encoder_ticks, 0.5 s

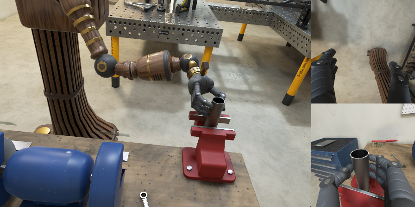R joints 27 23 79 130 72 -22, 651 -633 1081, 31 -93 -21, -95 -31 0, 33, tips 0 -31 144, 23 20 146, 0 20 146, -23 19 146. L joints -11 141 121 132 -56 113, 436 370 1201, 0 0 -100, 0 -100 0, 126, tips 0 76 145, 23 -74 147, 0 -74 147, -23 -74 147. Torso joints 828. Camera 450 -1236 1502, 2 81 -58, 99 4 9
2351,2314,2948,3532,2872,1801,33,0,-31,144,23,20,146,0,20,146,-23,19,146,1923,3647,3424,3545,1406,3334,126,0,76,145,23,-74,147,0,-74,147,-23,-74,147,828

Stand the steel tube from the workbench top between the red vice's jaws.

2345,2308,2931,3521,2859,1823,19,0,0,132,23,2,140,0,2,140,-23,2,140,1923,3647,3424,3544,1405,3334,126,0,76,145,23,-74,147,0,-74,147,-23,-74,147,828
